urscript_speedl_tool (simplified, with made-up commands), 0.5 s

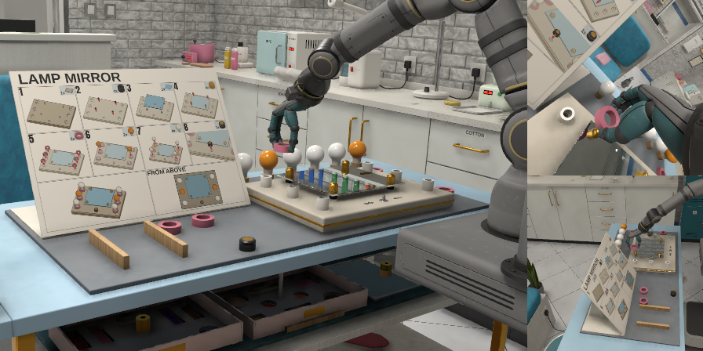R 55 273 1371, 0 100 1, -58 -1 82, 32, tips 13 15 104, 20 60 105, 5 58 105. Base. Camera 1234, 1 24 97, 100 -4 0

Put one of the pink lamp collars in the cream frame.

speedl(in_tool([0.069, -0.009, 0.072, 0.00, 0.00, -0.42]), a=5)
rq_move(202)
set_thumb([0.000, 0.000, 0.000])
set_index([0.000, 0.000, 0.000])
set_middle([0.000, 0.000, 0.000])
set_base([0.000, 0.000, 0.000])
